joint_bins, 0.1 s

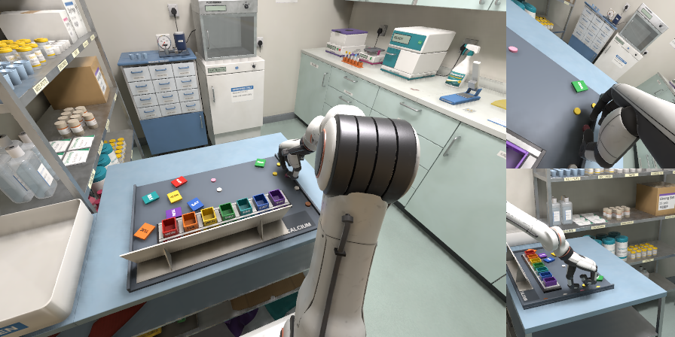R joints 32 17 103 27 37 -68, 631 -250 31, -1 0 -100, 100 0 -1, 11, tips 25 43 155, 25 90 157, 9 62 105, -14 57 94, -30 56 84. Torso joints 395. Base. Camera 22 126 632, 72 -27 -64, -34 -94 0

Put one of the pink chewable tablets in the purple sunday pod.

128 130 130 132 125 125 20 128 128 128 128 128 128 128 128 128 128 128 128 128 128 128 128 128 128 128
